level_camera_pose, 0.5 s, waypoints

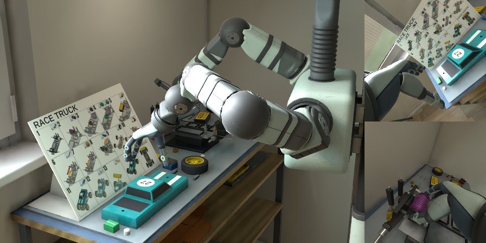R -45 657 1876, -44 86 26, 50 0 86, 38, tips 12 6 105, 13 74 106, 5 38 53, -9 36 47. L -91 559 1248, -1 100 0, 88 1 -47, 81, tips 13 10 103, 18 -89 104, 3 -89 105, -11 -90 102. Base. Camera 772, 0 35 94, 100 1 0
R489664719456586526550500586038t500500500i500500500m500500500r500500500 L477640562499600500588501453081t500500500i500500500m500500500r500500500 B500500500

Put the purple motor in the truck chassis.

R489665719456586525550500586023t502523497i502478498
